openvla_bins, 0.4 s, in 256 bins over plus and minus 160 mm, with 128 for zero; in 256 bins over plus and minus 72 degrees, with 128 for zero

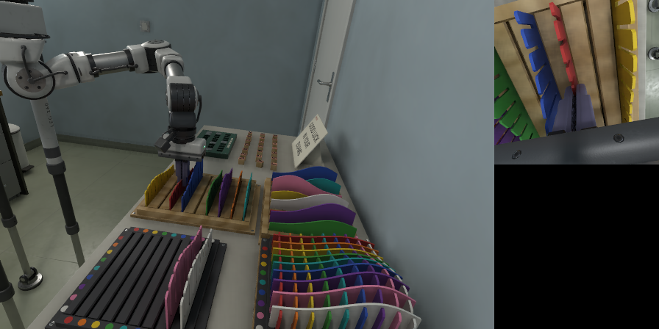R -174 44 729, -9 90 43, -99 -13 6, 2. Base. Camera 397, 10 -90 -43

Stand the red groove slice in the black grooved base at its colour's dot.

130 101 110 128 128 128 1 128 128 128
